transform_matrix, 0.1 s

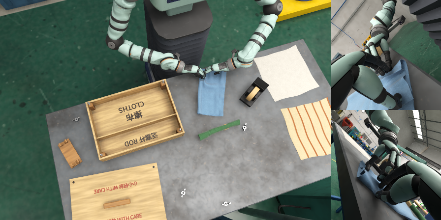R 347 13 867, 37 50 -78, 45 64 62, 6, tips 13 31 104, 18 49 105, 4 50 105. L 351 66 871, -4 -34 -94, 10 93 -34, 52, tips 13 -6 101, 18 -70 106, 3 -69 105. Base. Camera 849 -361 2091, -29 10 -95, 31 95 1
right matrix: -0.810 0.455 0.369 0.347 0.586 0.637 0.501 0.013 -0.007 0.622 -0.783 0.867; gripper: 0.006; thumb: 0.013 0.031 0.104; index: 0.018 0.049 0.105; middle: 0.004 0.050 0.105
left matrix: -0.994 0.104 -0.041 0.351 0.111 0.933 -0.341 0.066 0.003 -0.343 -0.939 0.871; gripper: 0.052; thumb: 0.013 -0.006 0.101; index: 0.018 -0.070 0.106; middle: 0.003 -0.069 0.105
base: 0.000 0.000 0.000

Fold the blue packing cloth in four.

right matrix: -0.809 0.459 0.366 0.349 0.587 0.640 0.495 0.014 -0.007 0.616 -0.788 0.865; gripper: 0.015; thumb: 0.012 0.026 0.105; index: 0.018 0.059 0.107
left matrix: -0.992 0.115 -0.045 0.350 0.123 0.930 -0.345 0.067 0.002 -0.348 -0.937 0.867; gripper: 0.068; thumb: 0.011 0.004 0.100; index: 0.018 -0.071 0.106; middle: 0.005 -0.083 0.105
base: 0.000 0.000 -0.001
